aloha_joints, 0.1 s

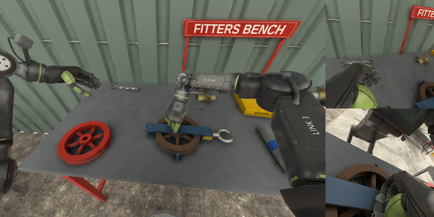R joints 99 28 -112 75 -40 87 69, 447 -119 55, -2 2 -100, -86 51 2, 5, tips 18 32 106, 18 61 107, 6 44 68, -10 40 61, -21 39 55. L joints 58 39 -13 92 81 -91 34, 535 211 242, -13 -66 -74, -98 19 0, 58, tips 15 -10 124, 21 -83 125, 4 -83 125, -12 -84 122, -27 -86 109. Torso joints 380. Base. Head -7 42. Camera 107 -10 495, 74 -9 -67, -12 -99 0
[1.011, 0.680, -0.227, 1.601, 1.412, -1.588, 0.599, 0.60, 0.015, -0.010, 0.124, 0.021, -0.083, 0.125, 0.004, -0.083, 0.125, -0.012, -0.084, 0.122, -0.027, -0.086, 0.109, 1.735, 0.482, -1.948, 1.316, -0.704, 1.519, 1.211, 0.05, 0.018, 0.032, 0.106, 0.018, 0.061, 0.107, 0.006, 0.044, 0.068, -0.010, 0.040, 0.061, -0.021, 0.039, 0.055, 0.380, 0.000, 0.000, 0.000, -0.123, 0.730]

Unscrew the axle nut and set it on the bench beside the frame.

[1.010, 0.680, -0.226, 1.603, 1.413, -1.588, 0.600, 0.60, 0.015, -0.010, 0.124, 0.021, -0.083, 0.126, 0.004, -0.083, 0.125, -0.012, -0.084, 0.122, -0.027, -0.086, 0.109, 1.736, 0.348, -1.958, 1.239, -0.800, 1.736, 0.865, 0.00, 0.019, 0.042, 0.101, 0.020, 0.050, 0.102, 0.006, 0.044, 0.066, -0.010, 0.040, 0.059, -0.021, 0.039, 0.053, 0.380, 0.000, 0.000, 0.000, -0.122, 0.731]
